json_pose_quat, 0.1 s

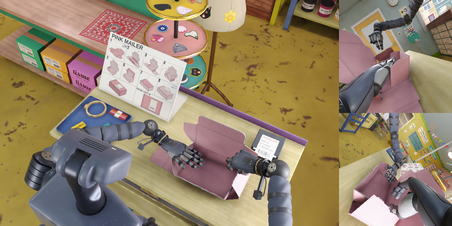R 546 -224 1004, 28 21 -94, -9 98 19, 20, tips 15 30 124, 24 64 125, 6 64 125, -10 40 66, -22 39 60. L 512 -5 858, -12 -52 -85, -7 85 -51, 28, tips 56 -104 74, 27 -141 100, 4 -153 102, -18 -145 97, -40 -123 85. Base. Camera -199 -405 2190, 54 35 -76, 56 -83 1
{"right": {"position": [0.546, -0.224, 1.004], "rotation": [0.143, -0.030, 0.984, 0.102], "gripper": 0.020, "thumb": [0.015, 0.030, 0.124], "index": [0.024, 0.064, 0.125], "middle": [0.006, 0.064, 0.125], "ring": [-0.010, 0.040, 0.066], "little": [-0.022, 0.039, 0.060]}, "left": {"position": [0.512, -0.005, 0.858], "rotation": [0.066, 0.021, -0.961, 0.269], "gripper": 0.028, "thumb": [0.056, -0.104, 0.074], "index": [0.027, -0.141, 0.100], "middle": [0.004, -0.153, 0.102], "ring": [-0.018, -0.145, 0.097], "little": [-0.040, -0.123, 0.085]}, "base": [0.000, 0.000, 0.000]}

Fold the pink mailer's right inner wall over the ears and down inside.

{"right": {"position": [0.549, -0.199, 1.001], "rotation": [0.169, -0.027, 0.984, 0.051], "thumb": [0.015, 0.029, 0.124], "index": [0.023, 0.064, 0.125], "middle": [0.006, 0.064, 0.126], "little": [-0.021, 0.039, 0.060]}, "left": {"position": [0.510, -0.004, 0.843], "rotation": [0.092, 0.028, -0.959, 0.268], "index": [0.026, -0.144, 0.096], "little": [-0.041, -0.122, 0.086]}, "base": [0.000, 0.000, -0.001]}
